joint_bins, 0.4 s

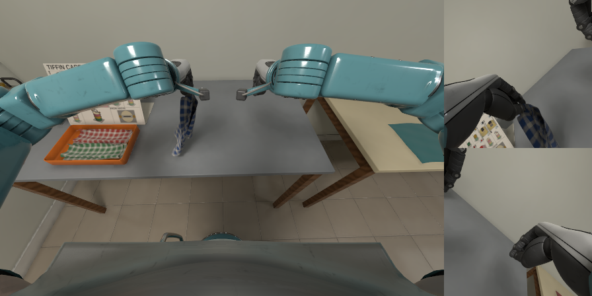R joints 94 36 -83 125 35 -92 85, 516 -108 342, 34 0 -94, 94 -1 34, 0, tips 13 51 120, 22 48 123, 4 53 124. L joints 85 34 -73 124 31 -96 77, 517 101 342, 34 0 -94, -94 1 -34, 0, tips 16 -46 122, 22 -58 126, 5 -50 123. Torso joints 347. Base. Head 0 55. Camera 127 -1 612, 57 0 -82, 0 -100 0

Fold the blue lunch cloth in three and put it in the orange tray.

128 128 128 128 128 127 128 0 127 126 129 128 130 129 128 129 129 128 128 128 128 128 128 128 0 128 128 128 128 128 128 128 128 128 128 129 219 129 128 128
